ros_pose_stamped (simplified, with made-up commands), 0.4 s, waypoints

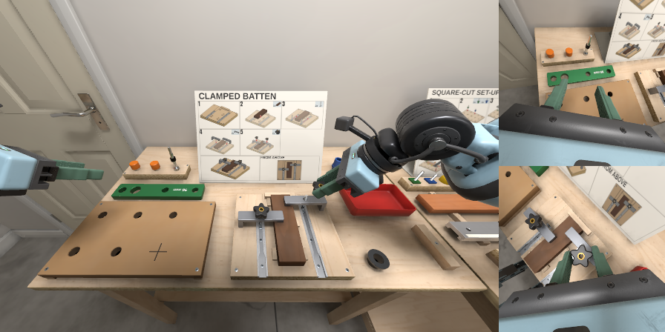R 489 -173 125, 26 43 -86, 87 -50 1, 37. L 477 346 188, 66 -26 -70, -37 -93 0, 52. Base. Head 0 40. Camera 215 0 421, 77 0 -64, 0 -100 0
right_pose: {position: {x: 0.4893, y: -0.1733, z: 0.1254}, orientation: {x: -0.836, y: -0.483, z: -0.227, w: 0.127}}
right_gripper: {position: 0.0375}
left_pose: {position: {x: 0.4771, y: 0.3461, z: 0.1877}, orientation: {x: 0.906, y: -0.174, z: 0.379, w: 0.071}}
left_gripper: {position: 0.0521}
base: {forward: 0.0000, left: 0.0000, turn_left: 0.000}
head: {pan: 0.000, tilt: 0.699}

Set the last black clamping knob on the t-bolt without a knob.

right_pose: {position: {x: 0.5011, y: -0.1529, z: 0.1063}, orientation: {x: -0.836, y: -0.483, z: -0.227, w: 0.127}}
right_gripper: {position: 0.0275}
left_pose: {position: {x: 0.4774, y: 0.3463, z: 0.1874}, orientation: {x: 0.906, y: -0.174, z: 0.379, w: 0.071}}
head: {pan: -0.001, tilt: 0.698}
